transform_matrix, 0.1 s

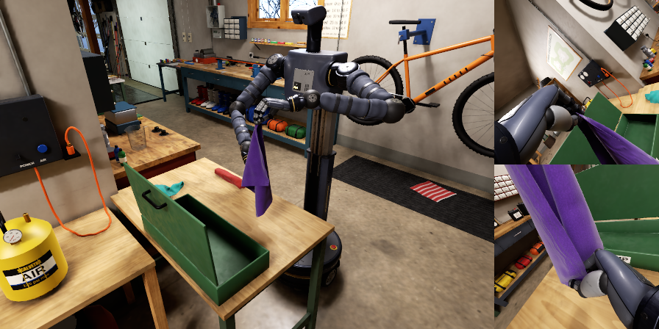R 531 117 193, -16 77 -62, 98 17 -4, 0, tips 18 41 124, 22 51 126, 7 47 125, -12 47 122, -28 49 109. L 590 150 532, 56 -35 -75, -51 57 -64, 0, tips 15 -43 124, 22 -52 126, 3 -48 125, -13 -47 122, -28 -49 110. Base. Camera 1371 953 926, -59 -66 -46, -74 68 -2
right matrix: -0.077 0.984 -0.160 0.531 0.612 0.174 0.771 0.117 0.787 -0.039 -0.616 0.193; gripper: 0.000; thumb: 0.018 0.041 0.124; index: 0.022 0.051 0.126; middle: 0.007 0.047 0.125; ring: -0.012 0.047 0.122; little: -0.028 0.049 0.109
left matrix: -0.654 -0.511 0.558 0.590 -0.743 0.572 -0.347 0.150 -0.141 -0.642 -0.754 0.532; gripper: 0.000; thumb: 0.015 -0.043 0.124; index: 0.022 -0.052 0.126; middle: 0.003 -0.048 0.125; ring: -0.013 -0.047 0.122; little: -0.028 -0.049 0.110
base: 0.000 0.000 0.000

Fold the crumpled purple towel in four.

right thumb: 0.019 0.072 0.108; index: 0.019 0.031 0.117; middle: 0.005 0.038 0.120; little: -0.028 0.050 0.109
left matrix: -0.654 -0.511 0.558 0.590 -0.743 0.572 -0.347 0.150 -0.142 -0.642 -0.754 0.532; thumb: 0.019 -0.073 0.109; index: 0.019 -0.030 0.116; middle: 0.005 -0.041 0.121; ring: -0.013 -0.048 0.122
